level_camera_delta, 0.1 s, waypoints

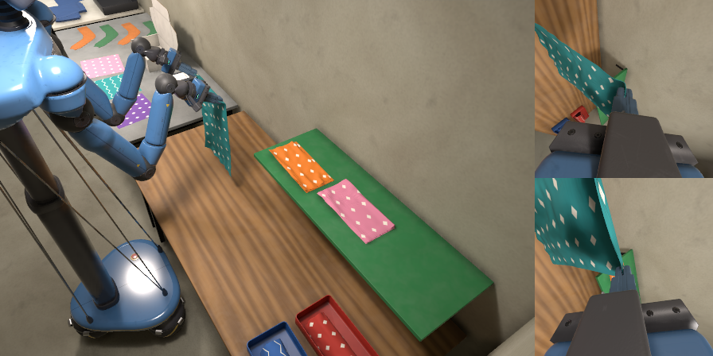R -172 825 1219, 71 55 44, 47 -83 29, 2. L -292 826 1415, 86 51 3, 48 -83 29, 2. Base. Camera 1348, 1 72 70, 100 -2 0

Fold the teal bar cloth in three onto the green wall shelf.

R501500498500500500498 L501500498501500501499 B500468499
